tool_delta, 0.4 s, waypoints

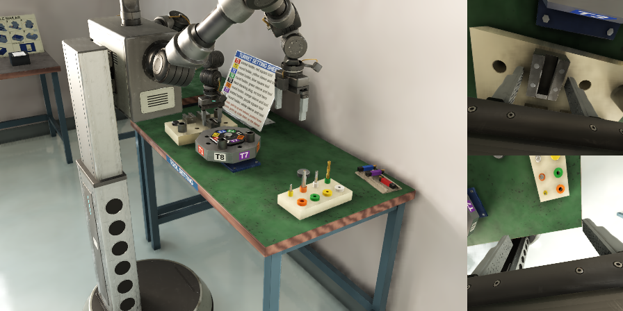R 176 536 1390, 0 100 0, 54 0 -84, 110. L -100 821 1993, 0 100 0, -89 0 -46, 65. Base. Camera 889, 0 45 89, 100 0 0

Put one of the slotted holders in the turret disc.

R500500500 L500500500500500500463 B500500500
